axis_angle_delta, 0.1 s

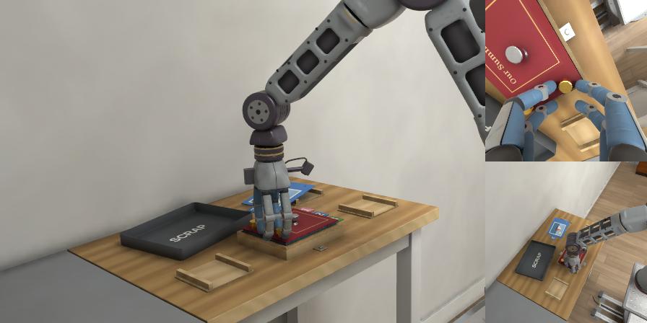R 761 173 57, 0 0 -100, -86 51 1, 29, tips 19 -22 146, 18 22 146, -18 22 146, -18 -22 146. Base. Camera -68 998 492, 72 -65 -24, -68 -73 -6

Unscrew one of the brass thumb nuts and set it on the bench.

position: 0.7 -0.7 0.0; rotation: -0.01 0.00 -1.00 31.4; gripper: 2.9; thumb: 0.0 0.0 0.0; index: 0.0 0.1 0.0; middle: 0.0 0.0 0.0; ring: 0.0 -0.1 0.0
base: 0.0 0.0 0.0
